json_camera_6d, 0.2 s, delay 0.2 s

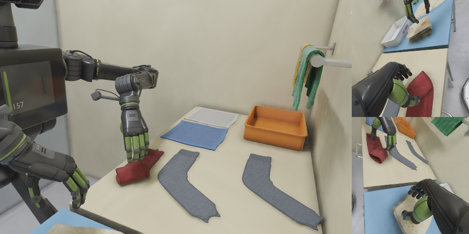R -240 170 519, -4 94 34, 93 -9 36, 48, tips 15 15 124, 21 78 126, 4 78 125, -13 79 121, -27 81 109. L -149 115 807, -6 93 36, -35 -35 87, 60, tips 15 -9 125, 21 -84 125, 4 -85 125, -13 -85 122, -27 -87 109. Base. Camera 1293, 5 -94 -34
{"right": {"position": [-0.240, 0.170, 0.519], "rotation": [-0.369, -0.330, 0.869, 0.928, -0.087, 0.361], "gripper": 0.048, "thumb": [0.015, 0.015, 0.124], "index": [0.021, 0.078, 0.126], "middle": [0.004, 0.078, 0.125], "ring": [-0.013, 0.079, 0.121], "little": [-0.027, 0.081, 0.109]}, "left": {"position": [-0.149, 0.115, 0.807], "rotation": [-0.935, 0.075, -0.347, -0.350, -0.352, 0.868], "gripper": 0.060, "thumb": [0.015, -0.009, 0.125], "index": [0.021, -0.084, 0.125], "middle": [0.004, -0.085, 0.125], "ring": [-0.013, -0.085, 0.122], "little": [-0.027, -0.087, 0.109]}, "base": [0.000, 0.000, 0.000]}

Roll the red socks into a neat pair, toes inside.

{"right": {"position": [-0.240, 0.170, 0.519], "rotation": [-0.369, -0.331, 0.868, 0.928, -0.088, 0.361], "gripper": 0.048, "thumb": [0.015, 0.015, 0.124], "index": [0.021, 0.078, 0.125], "middle": [0.004, 0.079, 0.125], "ring": [-0.013, 0.079, 0.121], "little": [-0.028, 0.081, 0.109]}, "left": {"position": [-0.145, 0.116, 0.799], "rotation": [-0.936, 0.076, -0.344, -0.336, -0.492, 0.803], "gripper": 0.061, "thumb": [0.015, -0.009, 0.124], "index": [0.021, -0.084, 0.125], "middle": [0.004, -0.084, 0.125], "ring": [-0.013, -0.085, 0.122], "little": [-0.028, -0.087, 0.109]}, "base": [0.000, 0.000, 0.000]}
